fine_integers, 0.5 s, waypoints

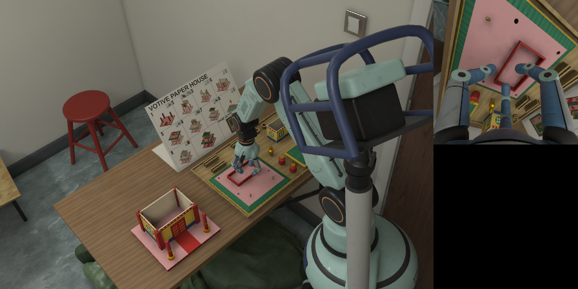R 362 -293 77, 0 0 -100, 87 -50 0, 39, tips 0 -27 146, 24 14 146, -24 14 146. Base. Camera -25 841 1376, 29 -66 -69, -94 -32 -10
36164,-29307,7661,27179,15707,-38,3920,0,-2737,14625,2402,1357,14629,-2403,1407,14612,0,0,0

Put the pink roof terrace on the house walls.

36370,-29350,4409,27179,15707,-37,2377,0,-1904,14623,1618,955,14633,-1884,1069,14613,-2,6,0
